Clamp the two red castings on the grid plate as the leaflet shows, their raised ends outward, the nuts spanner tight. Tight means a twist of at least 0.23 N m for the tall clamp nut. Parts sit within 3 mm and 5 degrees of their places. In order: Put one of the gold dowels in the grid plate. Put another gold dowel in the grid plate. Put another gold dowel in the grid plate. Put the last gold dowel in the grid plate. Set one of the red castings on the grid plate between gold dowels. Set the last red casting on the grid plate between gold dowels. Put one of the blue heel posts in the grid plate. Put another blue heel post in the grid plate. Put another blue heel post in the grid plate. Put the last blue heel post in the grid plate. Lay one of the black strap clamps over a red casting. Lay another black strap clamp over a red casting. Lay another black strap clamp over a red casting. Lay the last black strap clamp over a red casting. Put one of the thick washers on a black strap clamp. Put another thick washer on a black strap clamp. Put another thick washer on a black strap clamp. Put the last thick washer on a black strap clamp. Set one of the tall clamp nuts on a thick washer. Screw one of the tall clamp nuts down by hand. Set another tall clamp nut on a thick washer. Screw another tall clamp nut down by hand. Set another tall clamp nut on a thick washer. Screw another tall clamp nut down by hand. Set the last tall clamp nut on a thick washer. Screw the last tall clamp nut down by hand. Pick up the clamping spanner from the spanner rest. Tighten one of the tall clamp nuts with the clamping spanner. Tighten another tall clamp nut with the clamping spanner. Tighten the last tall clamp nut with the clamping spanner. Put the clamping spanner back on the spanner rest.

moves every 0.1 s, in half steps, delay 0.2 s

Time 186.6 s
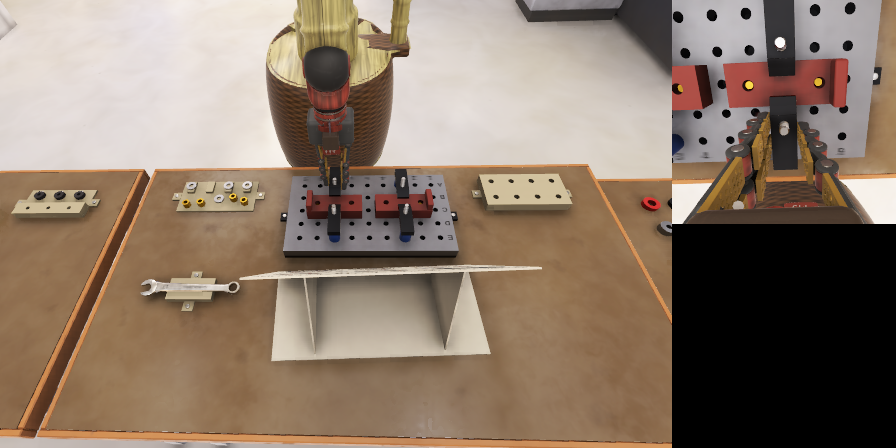C554 R494655396501600501400501503027e492490440

R498506501
R498504501
R499502503
hold
hold
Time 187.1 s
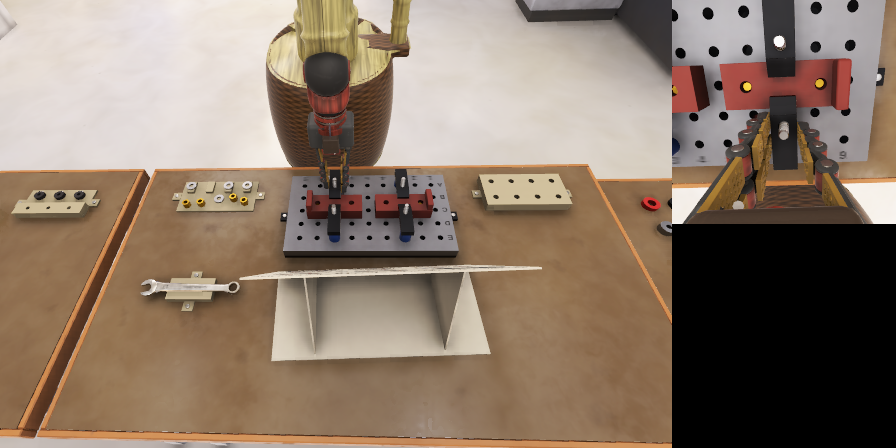C554 R494657396501600500400501503027e492492439

R498496501500500500500
hold
hold
hold
hold
R498498504500500500511
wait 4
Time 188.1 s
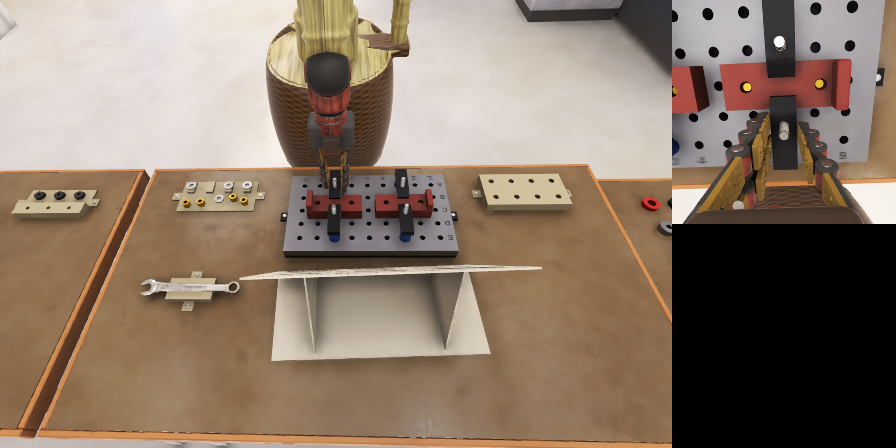C554 R494657396501600500400501503027e492492439

R498496501
hold
hold
R499486503
R498466504
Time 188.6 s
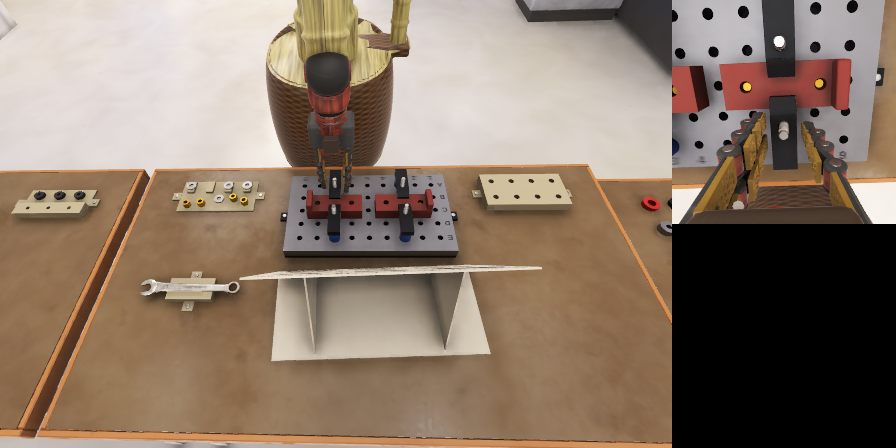C554 R494657396501600500400501503038e492492439

R483444507499500498495
R459432513
R429440518502500499500
R405462523
R392484526
